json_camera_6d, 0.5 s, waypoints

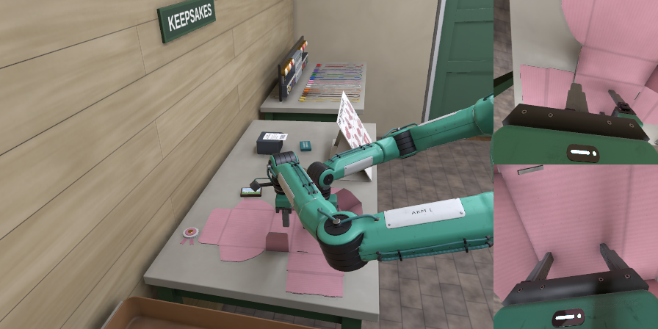R 260 217 1370, 8 88 47, -98 -1 19, 94. L 125 184 1224, 8 88 46, 18 -47 87, 0. Base. Camera 861, -8 -88 -46
{"right": {"position": [0.260, 0.217, 1.370], "rotation": [-0.178, 0.473, -0.863, -0.981, -0.014, 0.195], "gripper": 0.094}, "left": {"position": [0.125, 0.184, 1.224], "rotation": [-0.980, -0.014, 0.197, 0.181, -0.466, 0.866], "gripper": 0.000}, "base": [0.000, 0.000, 0.000]}

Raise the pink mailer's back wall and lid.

{"right": {"position": [0.261, 0.226, 1.375], "rotation": [-0.179, 0.473, -0.863, -0.981, -0.014, 0.195], "gripper": 0.095}, "left": {"position": [0.057, 0.185, 1.235], "rotation": [-0.981, -0.021, 0.195, 0.182, -0.466, 0.866], "gripper": 0.000}, "base": [0.000, 0.000, 0.000]}
